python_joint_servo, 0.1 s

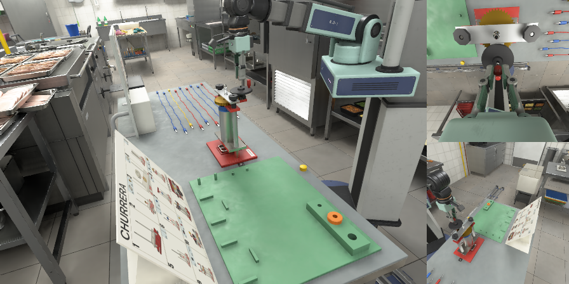R joints -36 105 54 54 0 -105 6, 494 326 309, 0 0 -100, 50 -86 0, 16. Torso joints 703. Base. Camera 372 1265 568, 22 -84 -49, -97 -20 -9
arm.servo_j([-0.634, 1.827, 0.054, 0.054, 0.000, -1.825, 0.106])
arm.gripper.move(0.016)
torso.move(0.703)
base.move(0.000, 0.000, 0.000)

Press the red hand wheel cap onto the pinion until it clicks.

arm.servo_j([-0.634, 1.813, 0.053, 0.053, 0.000, -1.811, 0.106])
arm.gripper.move(0.000)
